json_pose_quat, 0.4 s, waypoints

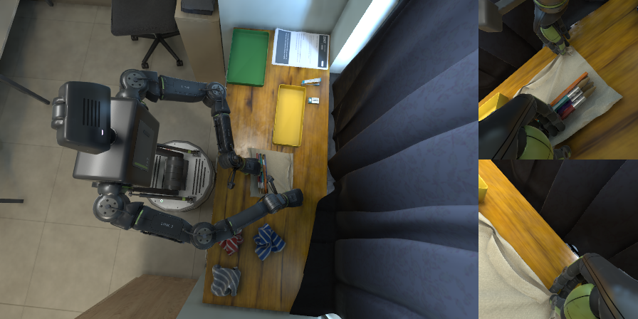R 708 -113 776, 11 4 -99, 94 31 12, 0, tips 16 44 122, 21 57 125, 4 53 124, -13 51 122, -28 54 109. L 510 -21 767, 0 -1 -100, -100 1 0, 21, tips 15 -29 124, 21 -65 125, 4 -65 125, -13 -65 121, -28 -67 109. Base. Camera 467 -190 1922, -2 20 -98, 100 8 0
{"right": {"position": [0.708, -0.113, 0.776], "rotation": [0.034, 0.586, 0.808, 0.047], "gripper": 0.000, "thumb": [0.016, 0.044, 0.122], "index": [0.021, 0.057, 0.125], "middle": [0.004, 0.053, 0.124], "ring": [-0.013, 0.051, 0.122], "little": [-0.028, 0.054, 0.109]}, "left": {"position": [0.510, -0.021, 0.767], "rotation": [0.002, 0.704, -0.710, 0.003], "gripper": 0.021, "thumb": [0.015, -0.029, 0.124], "index": [0.021, -0.065, 0.125], "middle": [0.004, -0.065, 0.125], "ring": [-0.013, -0.065, 0.121], "little": [-0.028, -0.067, 0.109]}, "base": [0.000, 0.000, 0.000]}

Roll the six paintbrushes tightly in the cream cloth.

{"right": {"position": [0.708, -0.113, 0.777], "rotation": [0.034, 0.585, 0.809, 0.047], "thumb": [0.017, 0.057, 0.117], "index": [0.020, 0.046, 0.121], "middle": [0.004, 0.051, 0.122], "ring": [-0.013, 0.052, 0.122], "little": [-0.027, 0.054, 0.109]}, "left": {"position": [0.510, -0.021, 0.765], "rotation": [-0.001, 0.699, -0.715, 0.005], "gripper": 0.022, "thumb": [0.014, -0.029, 0.125], "index": [0.021, -0.064, 0.125]}, "base": [0.001, 0.000, 0.000]}
